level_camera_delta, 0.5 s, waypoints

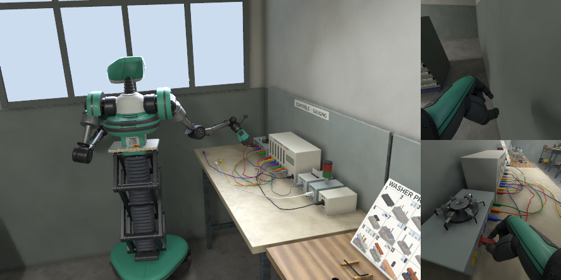R 262 791 2361, 56 81 15, 16 7 -98, 0, tips 13 40 123, 15 61 126, 7 45 62, -10 43 55, -22 42 51. L -875 750 2327, -18 81 56, 95 -2 33, 13, tips 15 -27 125, 15 -66 125, 6 -43 74, -10 -40 66, -22 -39 60. Base. Camera 850, -1 30 95, 100 5 0

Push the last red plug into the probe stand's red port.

R506499503500499500500t510538477i512451466m500500500r500500500l500500500 L501499500500500500501t500500500i500500500m500500500r500500500l500500500 B500500500
